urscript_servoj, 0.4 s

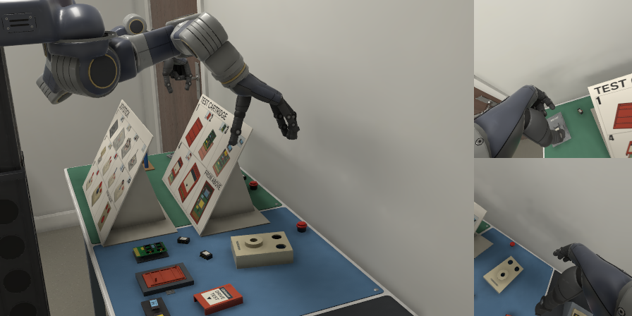R joints -28 96 77 124 -65 -100 -92, 392 -331 322, 0 0 -100, 100 0 0, 96, tips 15 -12 123, 21 106 124, 4 106 125, -13 107 122, -28 104 102. L joints 91 60 -64 108 64 -84 19, 431 410 272, 3 -17 -98, -98 -22 1, 29, tips 15 -14 125, 15 -73 125, 6 -44 74, -10 -40 66, -21 -39 59. Torso joints 652. Base. Camera -39 -1336 666, 33 88 -34, 93 -36 -4
servoj([-0.4830, 1.6699, 1.3470, 2.1634, -1.1282, -1.7529, -1.6010]) # right
rq_move(0) # right
set_thumb([0.015, -0.012, 0.123]) # right
set_index([0.021, 0.106, 0.124]) # right
set_middle([0.004, 0.106, 0.125]) # right
set_ring([-0.013, 0.107, 0.122]) # right
set_little([-0.028, 0.104, 0.102]) # right
servoj([1.5883, 1.0477, -1.1121, 1.8892, 1.1137, -1.4586, 0.3288]) # left
rq_move(177) # left
set_thumb([0.015, -0.014, 0.125]) # left
set_index([0.015, -0.073, 0.125]) # left
set_middle([0.006, -0.044, 0.074]) # left
set_ring([-0.010, -0.040, 0.066]) # left
set_little([-0.021, -0.039, 0.059]) # left
set_torso([0.652])
set_base([0.000, 0.000, 0.0000])

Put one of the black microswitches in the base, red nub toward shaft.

servoj([-0.4833, 1.6683, 1.3497, 2.1639, -1.1256, -1.7517, -1.6015]) # right
servoj([1.4847, 1.1635, -1.0489, 2.1323, 1.1765, -1.6140, 0.6771]) # left
rq_move(191) # left
set_thumb([0.015, -0.020, 0.124]) # left
set_index([0.015, -0.074, 0.125]) # left
set_little([-0.021, -0.039, 0.060]) # left
set_base([0.000, 0.000, -0.0002])
